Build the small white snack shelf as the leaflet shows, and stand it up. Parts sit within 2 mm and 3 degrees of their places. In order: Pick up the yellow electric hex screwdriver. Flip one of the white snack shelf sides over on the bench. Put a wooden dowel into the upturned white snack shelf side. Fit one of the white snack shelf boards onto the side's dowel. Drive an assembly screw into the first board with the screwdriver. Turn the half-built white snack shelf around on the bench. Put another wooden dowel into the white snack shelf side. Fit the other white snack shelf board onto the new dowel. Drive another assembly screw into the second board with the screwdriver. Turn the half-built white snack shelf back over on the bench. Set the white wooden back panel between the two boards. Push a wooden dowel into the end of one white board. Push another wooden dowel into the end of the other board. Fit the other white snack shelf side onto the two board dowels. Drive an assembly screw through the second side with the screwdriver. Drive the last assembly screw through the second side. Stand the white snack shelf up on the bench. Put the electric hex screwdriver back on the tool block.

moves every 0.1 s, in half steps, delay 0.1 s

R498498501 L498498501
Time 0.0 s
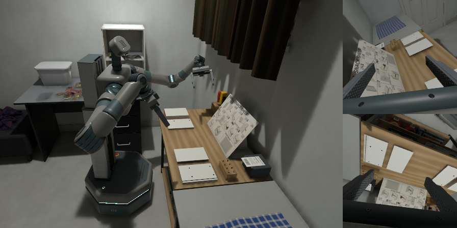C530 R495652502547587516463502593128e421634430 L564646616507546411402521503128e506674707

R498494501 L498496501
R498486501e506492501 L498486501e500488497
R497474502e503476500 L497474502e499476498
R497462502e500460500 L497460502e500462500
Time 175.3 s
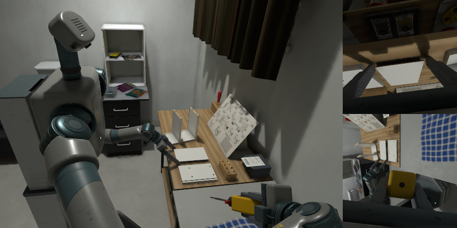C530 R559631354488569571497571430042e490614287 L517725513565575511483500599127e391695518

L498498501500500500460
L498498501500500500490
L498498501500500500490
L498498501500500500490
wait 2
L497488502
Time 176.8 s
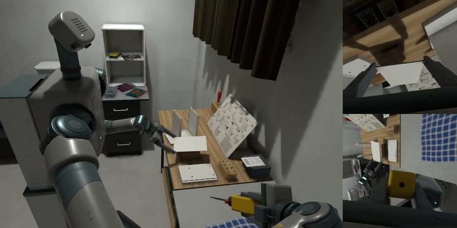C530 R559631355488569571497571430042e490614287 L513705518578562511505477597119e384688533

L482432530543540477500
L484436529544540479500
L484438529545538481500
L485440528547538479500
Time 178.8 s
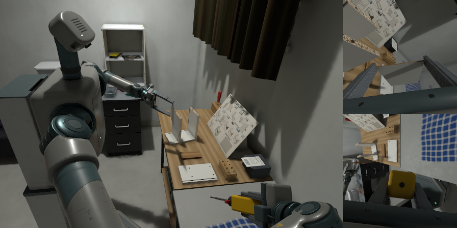C530 R559631355488569571497571430042e490614287 L507656545588525459506410457119e368614588

L512434545531522454500e493582473
L515432546518514446500e496618459
L516434543507504441500e506648442
L516436540500500437500e525664431
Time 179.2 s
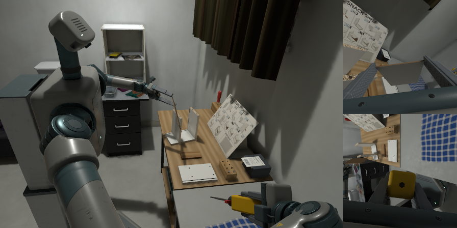C530 R559631355488570571497571430042e490614287 L510643554587505451472423443119e367632581

L518436539497498436500e548670422
L519438538507506444500e571632445
L521442537522514455500e588566489
L520452532541522471500
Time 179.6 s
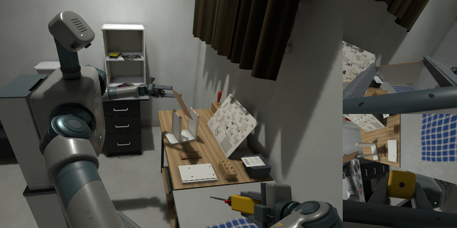C530 R559631355488570571497571430042e490614287 L513634560583478449448437442119e373653572

L517464527550524487500
L513472522555526498500
L512478521557526504500
L512480521556526507500
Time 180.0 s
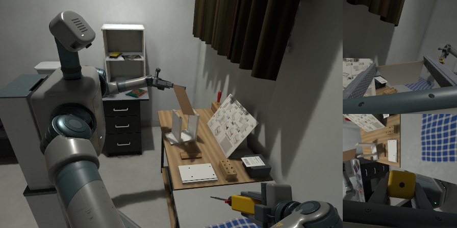C530 R559631355488570571497571430042e490614287 L517628564572490431433461436119e387647581

L513482522556526507500
L512482524552524508500
L509482520543520506500
L507484520533516506500e548416527
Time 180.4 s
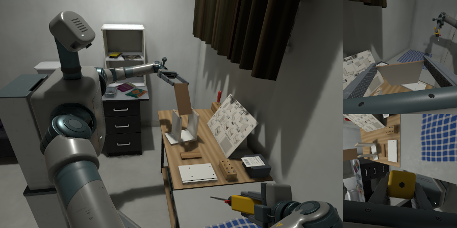C530 R559631355488570571497571430042e489614287 L520625569558520421423481438119e401622594

L504486517530516504500e549442517
L505486518528516505500
L507486517528516505500
L508486519528516505500
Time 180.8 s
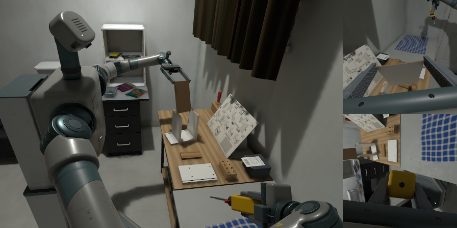C530 R559631355488570571497571430042e489614287 L521623572550535421418488443119e407614596

L510484518527516503500
L511482519530518504500
L512480521533520506500
L513480525535522507500
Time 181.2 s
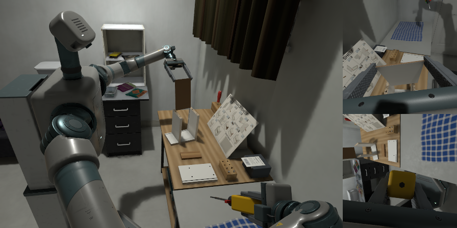C530 R559631355488570571497571430042e489614287 L524620576539552424412496453119e424614596

L512498521531520505500
L510520518525516504500
L502526510515510504500
L499514506
